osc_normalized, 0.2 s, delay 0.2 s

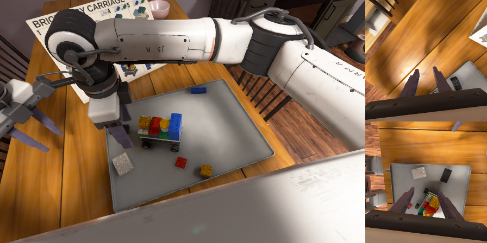R 396 75 894, 0 0 -100, 100 -3 0, 76. L 438 295 866, 0 0 -100, 85 -53 0, 44. Base. Head -14 57. Camera 138 -17 1289, 53 -13 -84, -24 -97 0

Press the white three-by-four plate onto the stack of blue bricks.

[-0.084, 0.106, -0.180, -0.005, 0.001, 0.196, -0.19, 0.000, 0.000, 0.000, 0.000, 0.000, 0.000, 0.31, 0.000, 0.000, 0.000, 0.000, 0.000]
